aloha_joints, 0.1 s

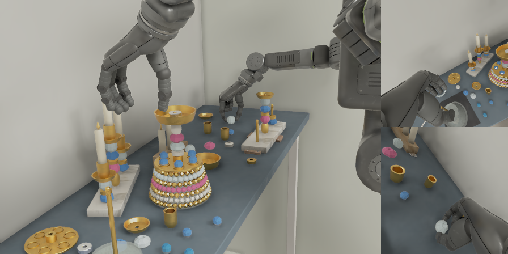R joints 29 55 -29 68 84 -52 -40, 502 -460 20, 0 0 -100, 89 46 0, 14, tips 15 26 124, 15 66 125, 7 43 68, -10 41 60, -21 40 55. L joints 48 117 -43 120 113 -49 13, 327 434 337, 0 -20 -98, -100 0 0, 47, tips 15 -16 124, 21 -78 126, 4 -78 125, -12 -78 122, -27 -80 109. Torso joints 365. Base. Camera -25 1019 518, 40 -86 -32, -91 -41 -5
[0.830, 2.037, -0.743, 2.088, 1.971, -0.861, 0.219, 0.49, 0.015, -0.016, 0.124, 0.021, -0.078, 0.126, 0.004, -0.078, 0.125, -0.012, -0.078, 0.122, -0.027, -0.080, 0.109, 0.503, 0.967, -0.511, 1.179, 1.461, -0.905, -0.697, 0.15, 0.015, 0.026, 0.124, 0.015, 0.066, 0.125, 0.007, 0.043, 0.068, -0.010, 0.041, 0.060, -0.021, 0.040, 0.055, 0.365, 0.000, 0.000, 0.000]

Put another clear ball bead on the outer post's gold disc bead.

[0.830, 2.037, -0.742, 2.088, 1.971, -0.861, 0.219, 0.50, 0.015, -0.015, 0.124, 0.021, -0.078, 0.126, 0.004, -0.078, 0.125, -0.012, -0.078, 0.122, -0.027, -0.080, 0.109, 0.502, 0.969, -0.510, 1.183, 1.461, -0.905, -0.694, 0.00, 0.016, 0.039, 0.121, 0.017, 0.053, 0.121, 0.007, 0.043, 0.066, -0.010, 0.041, 0.058, -0.021, 0.040, 0.053, 0.365, 0.000, 0.000, 0.000]
